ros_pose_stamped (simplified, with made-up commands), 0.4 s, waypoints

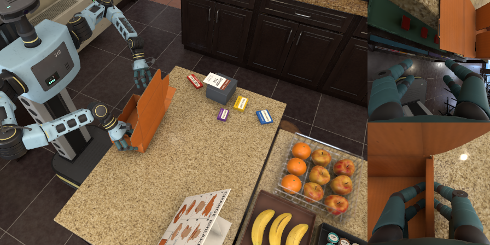R 565 -103 899, 57 4 -82, 13 -99 4, 3, tips 19 -10 129, 19 10 130, -19 9 128, -19 -11 127. L 376 272 841, 47 -51 -72, 10 -78 62, 61, tips 18 39 131, 19 -39 131, -19 -38 131, -19 38 131. Base. Camera 1046 -545 1883, -28 53 -80, 89 46 -1
right_pose: {position: {x: 0.5654, y: -0.1034, z: 0.8990}, orientation: {x: 0.952, y: 0.067, z: 0.299, w: 0.001}}
right_gripper: {position: 0.0033}
right_thumb: {thumb_x: 0.0188, thumb_y: -0.0098, thumb_z: 0.1293}
right_index: {index_x: 0.0186, index_y: 0.0097, index_z: 0.1303}
right_middle: {middle_x: -0.0186, middle_y: 0.0093, middle_z: 0.1276}
right_ring: {ring_x: -0.0186, ring_y: -0.0112, ring_z: 0.1270}
left_pose: {position: {x: 0.3759, y: 0.2723, z: 0.8415}, orientation: {x: 0.919, y: 0.124, z: 0.213, w: 0.309}}
left_gripper: {position: 0.0610}
left_thumb: {thumb_x: 0.0184, thumb_y: 0.0385, thumb_z: 0.1310}
left_index: {index_x: 0.0186, index_y: -0.0387, index_z: 0.1313}
left_middle: {middle_x: -0.0186, middle_y: -0.0384, middle_z: 0.1310}
left_ring: {ring_x: -0.0186, ring_y: 0.0385, ring_z: 0.1310}
base: {forward: 0.0000, left: 0.0000, turn_left: 0.000}

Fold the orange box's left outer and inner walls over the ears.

right_pose: {position: {x: 0.5668, y: -0.1030, z: 0.8913}, orientation: {x: 0.946, y: 0.066, z: 0.316, w: 0.003}}
right_gripper: {position: 0.0000}
right_thumb: {thumb_x: 0.0187, thumb_y: 0.0049, thumb_z: 0.1225}
right_index: {index_x: 0.0186, index_y: -0.0148, index_z: 0.1172}
right_middle: {middle_x: -0.0186, middle_y: -0.0047, middle_z: 0.1206}
right_ring: {ring_x: -0.0186, ring_y: 0.0001, ring_z: 0.1219}
left_pose: {position: {x: 0.4115, y: 0.2728, z: 0.8225}, orientation: {x: 0.895, y: 0.146, z: 0.259, w: 0.332}}
left_gripper: {position: 0.0615}
left_thumb: {thumb_x: 0.0185, thumb_y: 0.0387, thumb_z: 0.1310}
left_index: {index_x: 0.0186, index_y: -0.0394, index_z: 0.1315}
left_middle: {middle_x: -0.0186, middle_y: -0.0387, middle_z: 0.1310}
left_ring: {ring_x: -0.0186, ring_y: 0.0388, ring_z: 0.1310}
base: {forward: 0.0000, left: 0.0001, turn_left: 0.000}
